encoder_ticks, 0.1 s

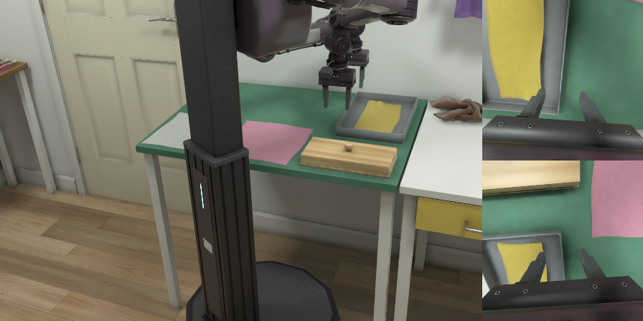R joints 70 -2 -105 73 -70 -16 133, 401 73 101, 0 0 -100, -54 84 0, 60. L joints 22 -2 -2 71 -18 -93 54, 562 174 102, -1 0 -100, -54 84 0, 60. Torso joints 849. Base. Camera -767 -1181 862, 46 74 -49, 82 -56 -7
2844,2025,852,2883,1250,1871,3559,60,2293,2027,2024,2855,1839,995,2659,60,849,0,0,2048

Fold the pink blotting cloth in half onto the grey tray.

2844,2024,851,2882,1250,1871,3558,60,2295,2027,2023,2853,1839,996,2659,60,849,-48,9,2048
